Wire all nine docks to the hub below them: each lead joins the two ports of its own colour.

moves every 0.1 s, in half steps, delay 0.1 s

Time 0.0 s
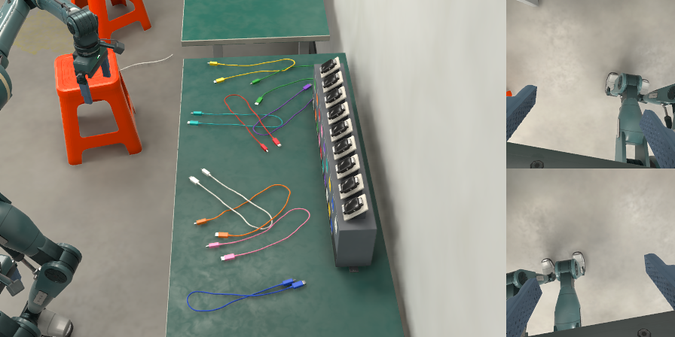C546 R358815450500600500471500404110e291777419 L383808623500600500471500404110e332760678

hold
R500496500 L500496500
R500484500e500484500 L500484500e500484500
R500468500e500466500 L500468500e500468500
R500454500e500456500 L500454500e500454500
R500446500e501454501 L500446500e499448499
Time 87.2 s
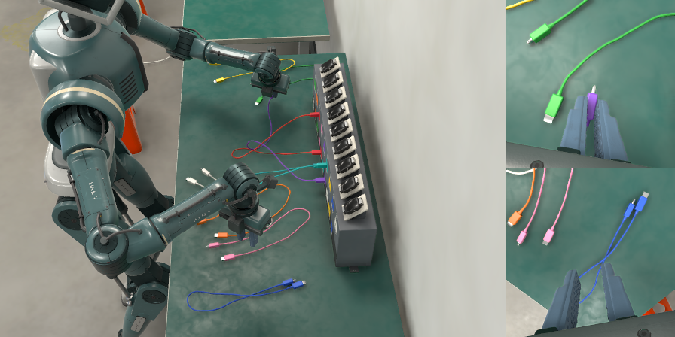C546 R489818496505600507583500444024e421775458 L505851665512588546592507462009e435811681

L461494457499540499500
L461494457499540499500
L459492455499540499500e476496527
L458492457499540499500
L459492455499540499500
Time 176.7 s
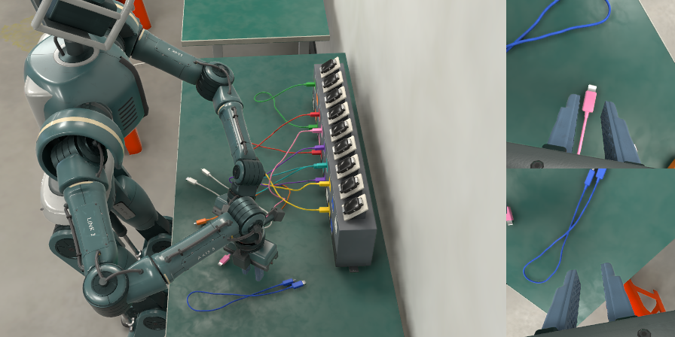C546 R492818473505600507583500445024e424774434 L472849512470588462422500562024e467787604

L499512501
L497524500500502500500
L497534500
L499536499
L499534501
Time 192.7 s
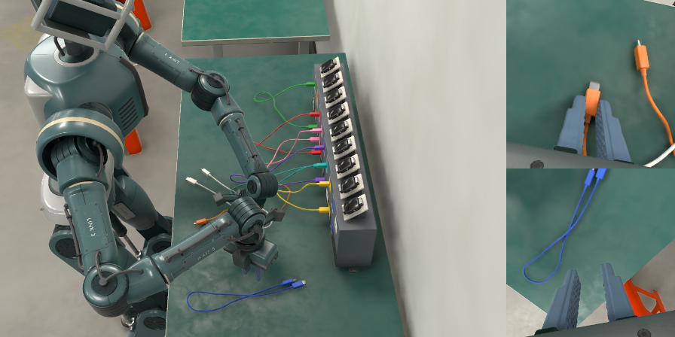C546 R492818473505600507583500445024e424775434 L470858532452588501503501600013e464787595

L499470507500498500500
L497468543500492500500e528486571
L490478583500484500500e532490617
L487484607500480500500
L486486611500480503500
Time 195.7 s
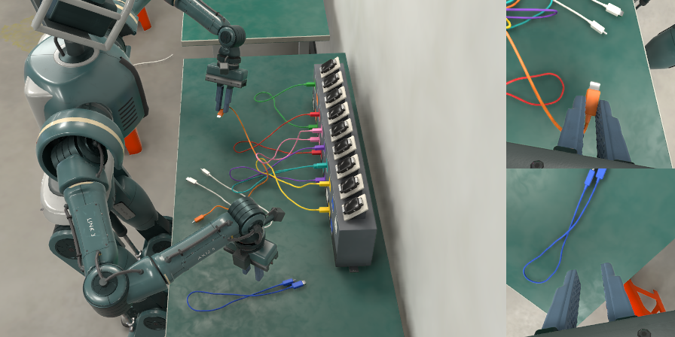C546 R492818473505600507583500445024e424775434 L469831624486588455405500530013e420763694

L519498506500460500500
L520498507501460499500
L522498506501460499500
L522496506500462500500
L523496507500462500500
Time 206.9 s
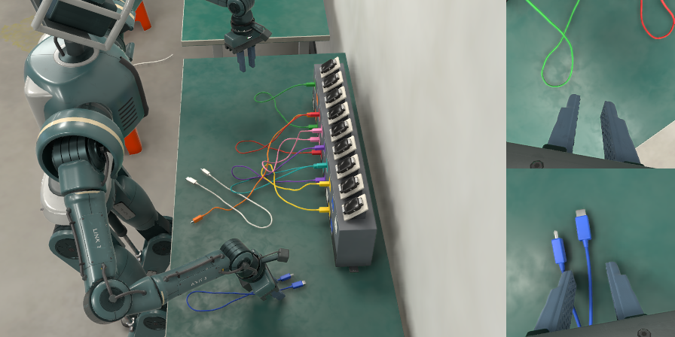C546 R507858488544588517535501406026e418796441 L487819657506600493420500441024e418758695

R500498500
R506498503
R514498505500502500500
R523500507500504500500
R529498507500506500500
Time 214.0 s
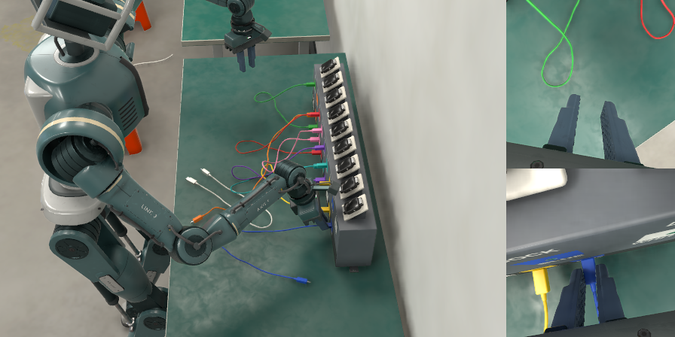C546 R538850533543590502502502400013e456806484 L487819658506600493420500441024e418758695

R503498500500500500511
hold
hold
hold
R497500500
R494488500
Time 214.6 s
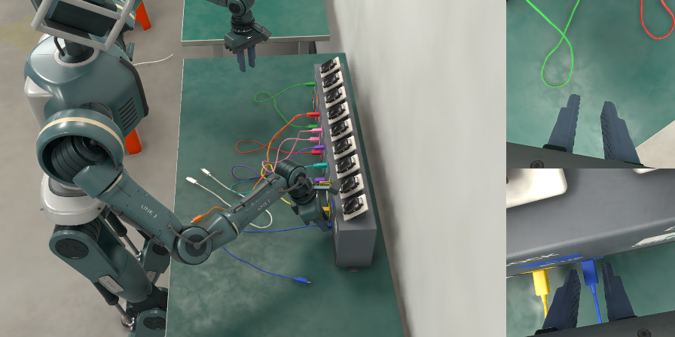C546 R539849533543590502502502400024e456806484 L487819657506600493420500441024e418758695

R489470501
R479442500e505486480
R470422497
R467408495
R464412489500502500497
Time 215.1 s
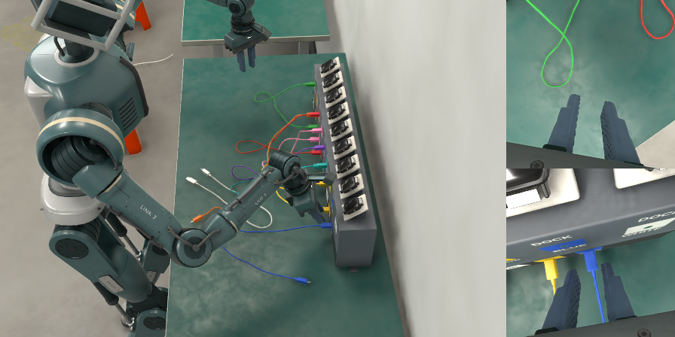C546 R534836532543590503502502400024e457803479 L487819657506600493420500441024e418758695

R467436473499508499500
R472470453499512499500
R472508435499516499500
R473530425499518499500
R473544425499518499500
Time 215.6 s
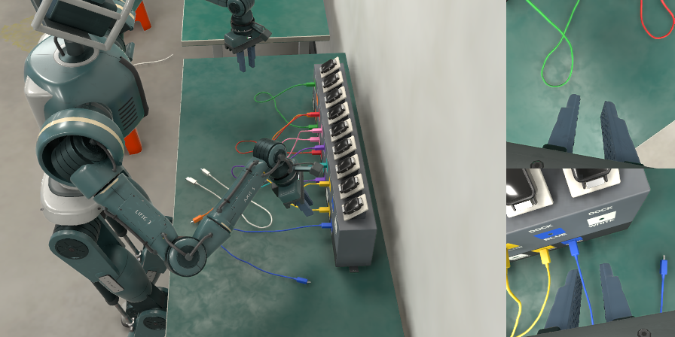C546 R526827521545590498492501400021e451803469 L487819657505600493420500441024e418758695

R476546430499516499500
R478546437499516499500
R480544442500516497500e458502463
R482550439500516497500
R484556437501516499500
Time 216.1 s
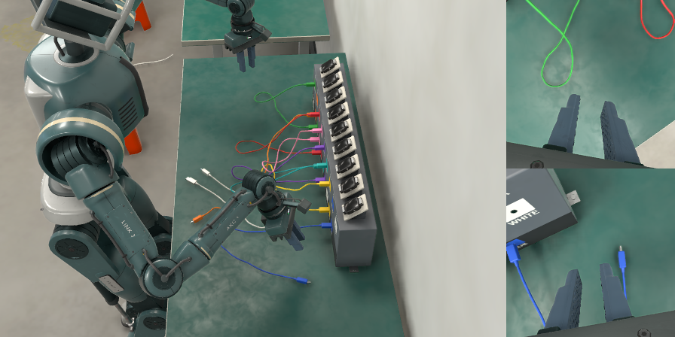C546 R520839504545589490477501403021e439804459 L487819657505600493420500441024e418758695

R489550455501512499500
R495538482
R500522497
hold
R500500500
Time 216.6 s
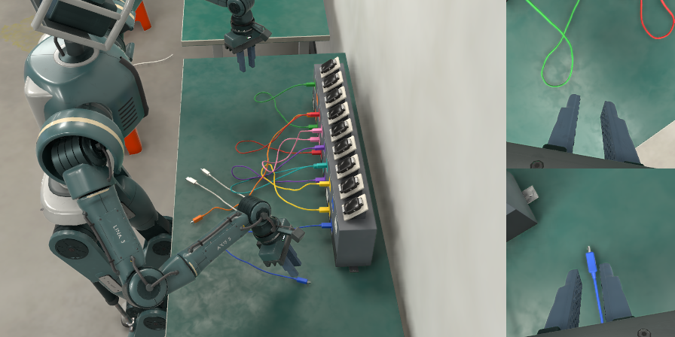C546 R518849496545588488471502404021e434806456 L487819658506600493420500441024e418758695

hold
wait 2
R507512498500502500500
R514524496
R517534496500502500500
R514536496
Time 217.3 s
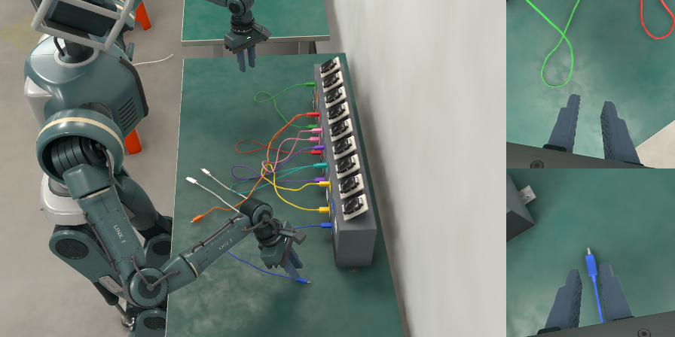C546 R520852496545588487470501405021e434807458 L487819657506600493420500441024e418758695

R507532498500502500500
R501524499
R500514500
hold
hold
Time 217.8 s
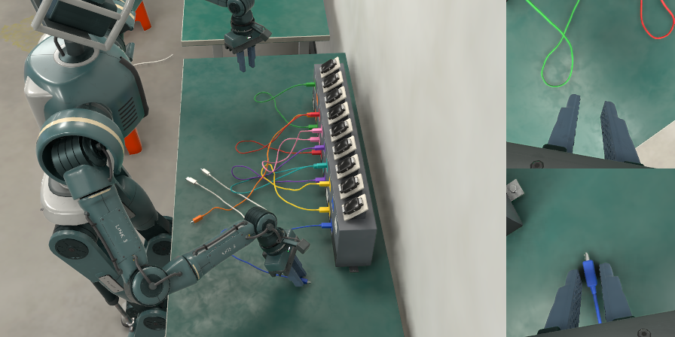C546 R521858495545588487469501405021e434809460 L487819657506600493420500441024e418758695

R499500501500500500479
hold
hold
hold
hold
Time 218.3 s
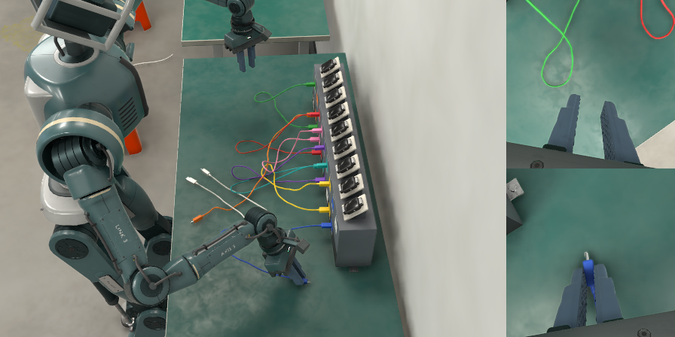C546 R521858495545588487469501405009e434809460 L487819657506600493420500441024e418758695

hold
R500484500
R500464500
R502438504500498500500
R502422513499496501500
R504428528499494501500
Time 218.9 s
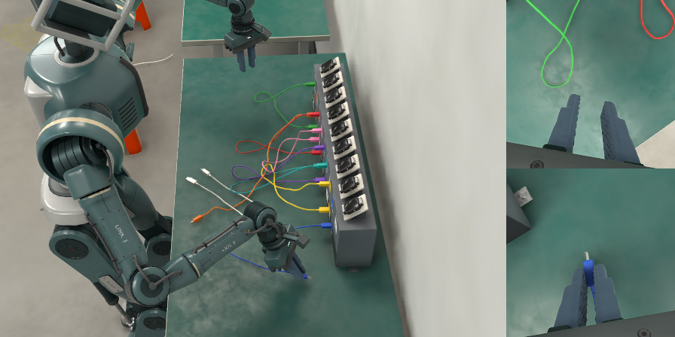C546 R521849496545588487470502405009e436806458 L487819657506600493420500441024e418758695

R504444544500490500500e530488511
R506452565500484500500e535492521
R507446579500480500500e543494533
R508442590499478501500e549494544
R508442593499478501500e554490548
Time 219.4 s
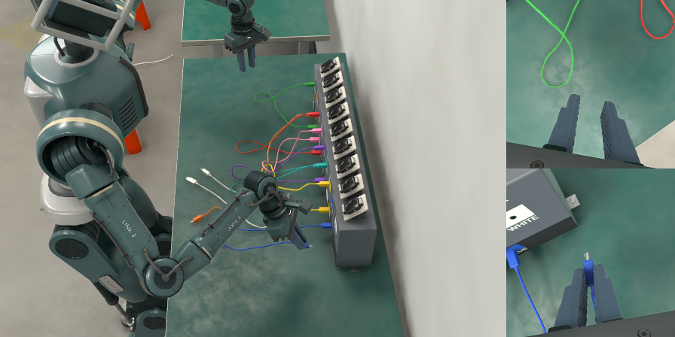C546 R523834511546588492482501402009e447804465 L487819657505600493420500441024e418758695

R509452589500478500500
R512470583500480500500
R516498568503484500500
R523524555503488500500
R523536531
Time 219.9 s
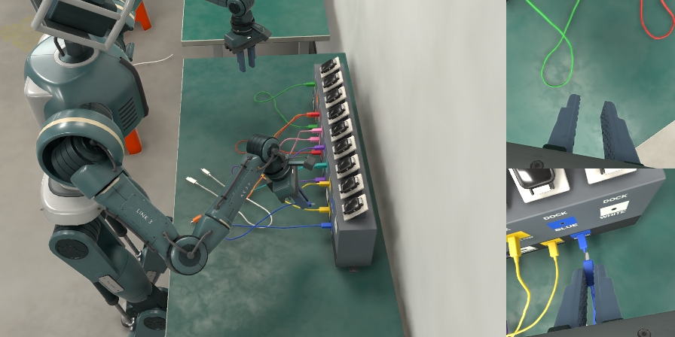C546 R526826533546589501500501400009e456803477 L487819658506600493420500441024e418758695

R516534512
R507522501
R503508500
hold
hold
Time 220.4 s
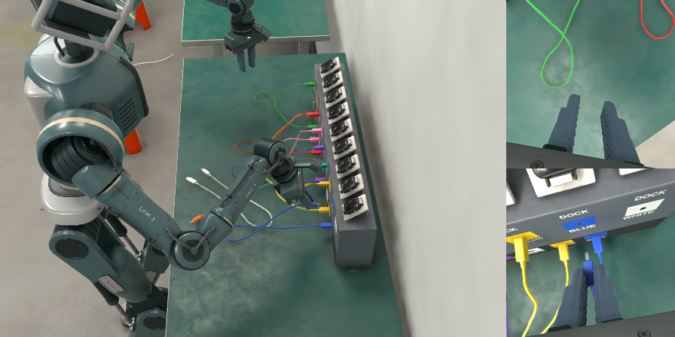C546 R529832535546589502501501400009e456804479 L487819657506600493420500441024e418758695

R514498499500498500500
R528498501
R537498501
R534500501
R528500498
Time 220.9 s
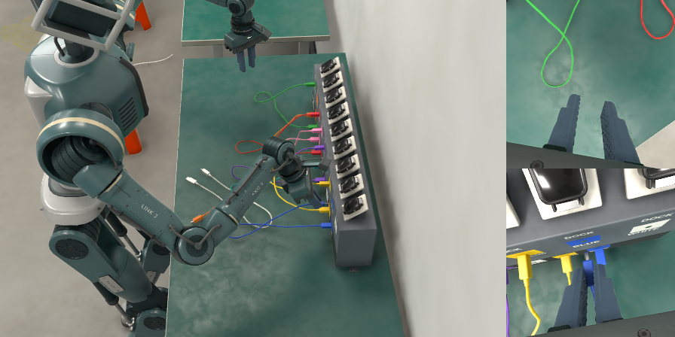C546 R535832535546589502502501400009e459802482 L487819658506600493420500441024e418758695

R521500500
R521500500500500497500
R527500500500500494500
R533502500500500492500
R535502499
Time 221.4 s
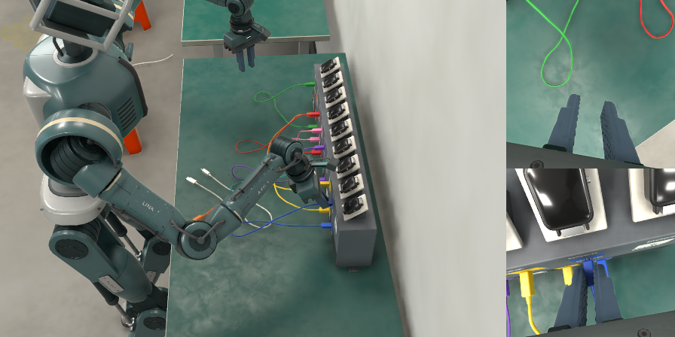C546 R539832536546589502502501400009e460801484 L487818657506600493420501441024e418758695

R533502500
R531502498
R518500498501500496500
R507500498501500499500
R504500498
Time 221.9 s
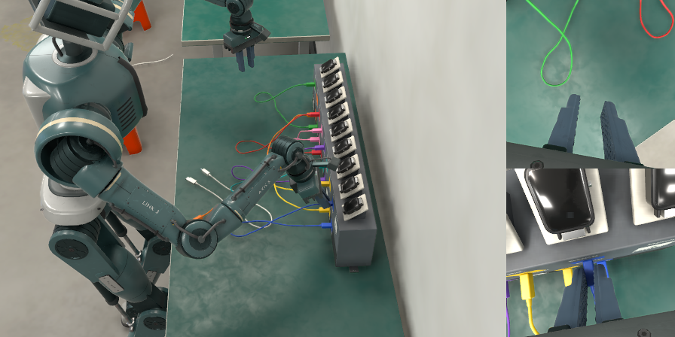C546 R539832536546589502502501400009e460801484 L487819658506600493420501441024e418758695

hold
hold
R506500500499500499511
hold
hold
hold
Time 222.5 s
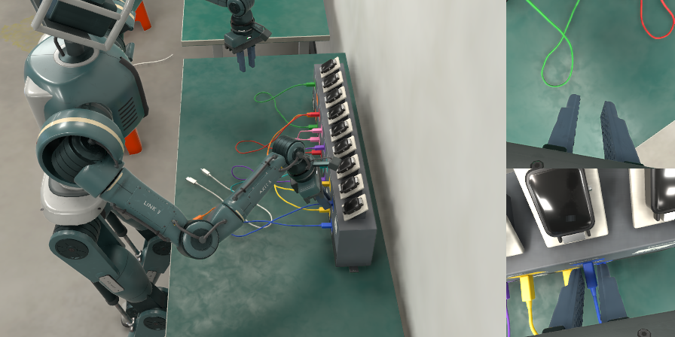C546 R539832536546589501502501400020e460801484 L488819658505600493420500441024e418758695

R497498500
R492486500
R483472501
R466458505500492500500
R454456510500482500504e494492471
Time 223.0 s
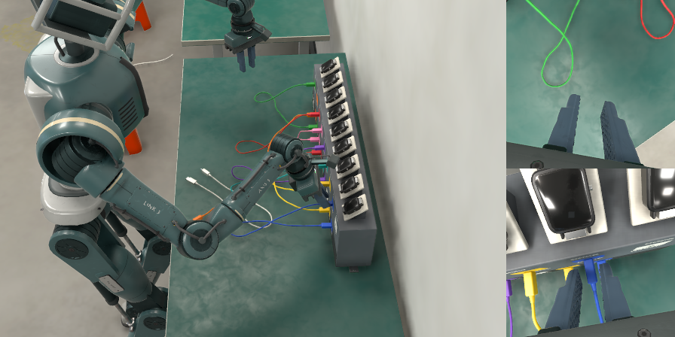C546 R537828536546589502503501400020e460800483 L487819657506600493420500441024e418758695

R447474517500472500500
R450494523500464500500
R452508527500462503500
R455508527500462503500
R453508528500460500500
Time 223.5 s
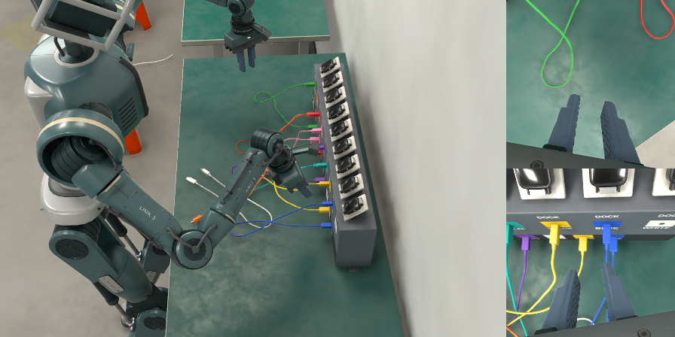C546 R524824541544589515530501405024e456801476 L487819657505600493420500441024e418758695

R453510525500460500500
R452510527500462500500
R453510525500462500500
R452512527501462501500
R453514525500462503500
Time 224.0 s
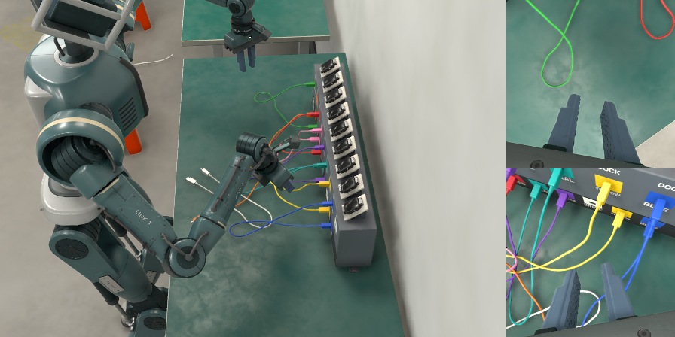C546 R512826548537588529562500421024e453802471 L487819657506600493420500441024e418758695

R455514527500462500500
R453516525500462500500
R452516527500462500500
R453514525500460500500
R453516525499460501500
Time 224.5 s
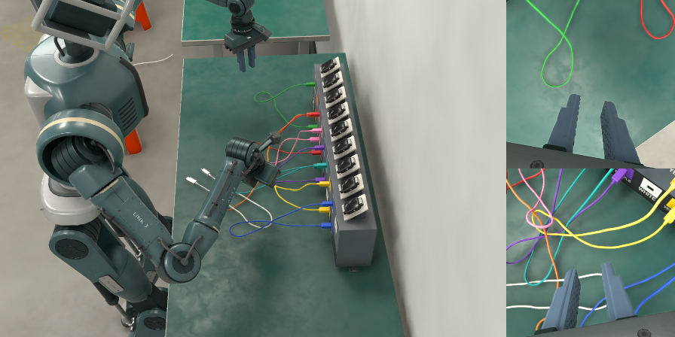C546 R499830555525588540585500447024e450803469 L487819657506600493420500441024e418758695

R453516525500462503500
R452514527501462501500
R453514525500462500500
R453514525500462500500
R453516525500462500500
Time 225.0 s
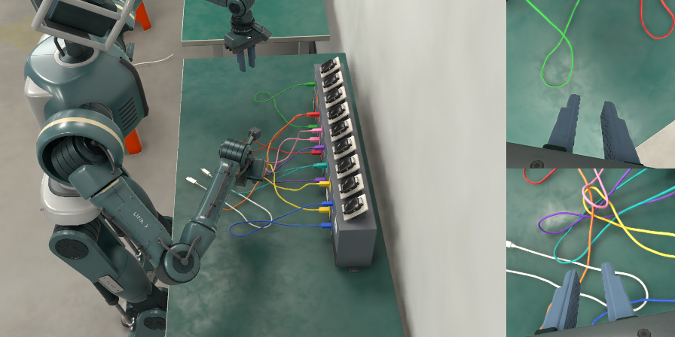C546 R487834561509589545598500479024e450804470 L487819657506600493420500441024e418758695

R453516525501462501500
R453514525501462501500
R453514525500462500500
R453514525500460500500
R455514527500460500500
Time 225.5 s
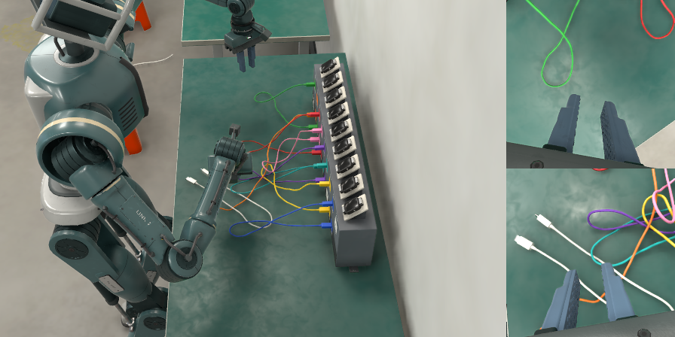C546 R475838568493588546599500514024e452806474 L487819657506600493420500441024e418758695

R455514527500462500500
R453514525500462500500
R453514525500462500500
R455514527501462501500
R455516527501462501500
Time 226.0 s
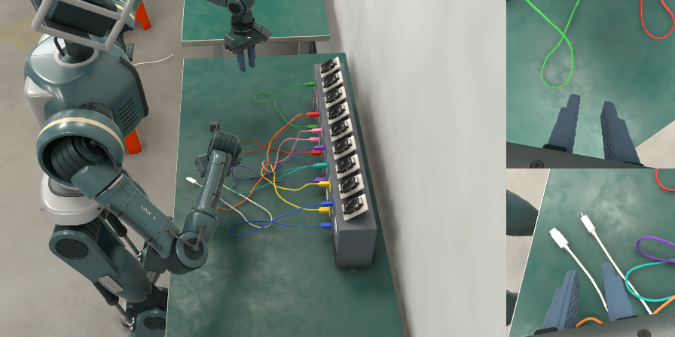C546 R462842575478588541588500548024e454807482 L487819657506600493420500441024e418758695

R458514526500464500500
R460514523500466500500
R473522516500476500500
R485528508500488500500
R495520503
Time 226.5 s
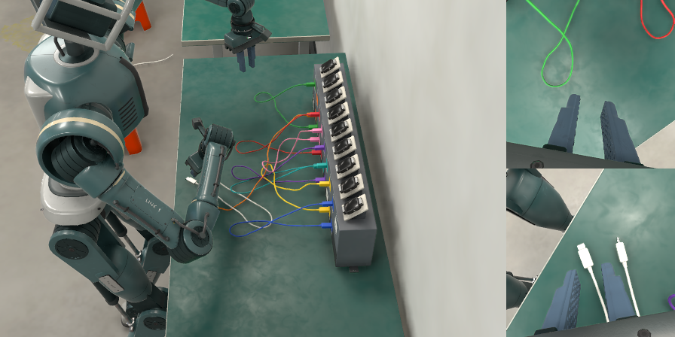C546 R453847581467588534571500570024e455808489 L487819658506600493420500441024e418758695

hold
hold
hold
R497506500500496500500
R495512503501490501500
R489520506501484501500
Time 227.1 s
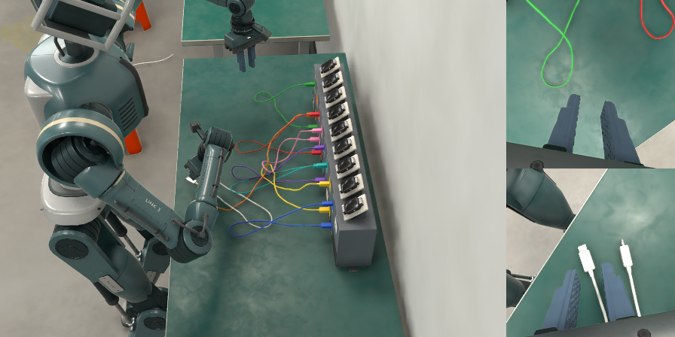C546 R452850581466588533569500573024e455809489 L487819657506600493420500441024e418758695

R485526508500482500500
R486528506500484500500
R492528503500490500500
R496526502
R499520501500498500500
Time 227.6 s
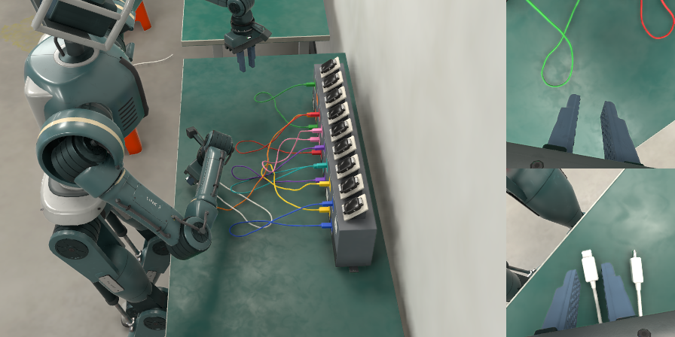C546 R449857582462588529560500580024e454811492 L487819657506600493420500441024e418758695

R500512500
hold
hold
R500500500500500500476
hold
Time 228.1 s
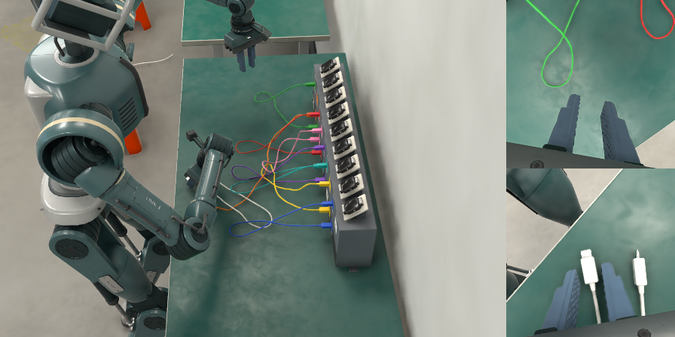C546 R449858582462588529560500580022e454811493 L487819657506600493420500441024e418758695

hold
hold
hold
hold
R500484500
R503464500500502500500
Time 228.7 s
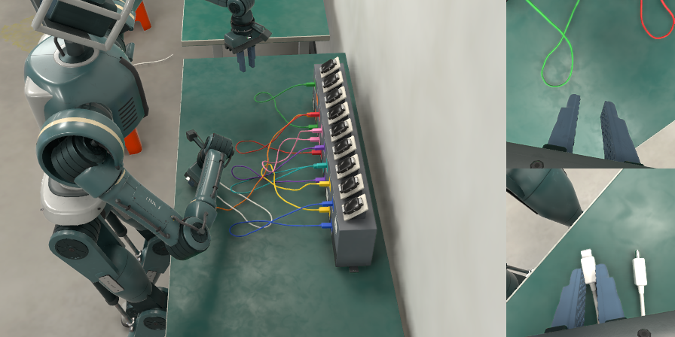C546 R449858582462588528560500580013e454811493 L487819657506600493420500441024e418758695

R514440499500506500500
R530428497500512500500
R554440494500524500500
R575462492500534500500
R586476491500538500500
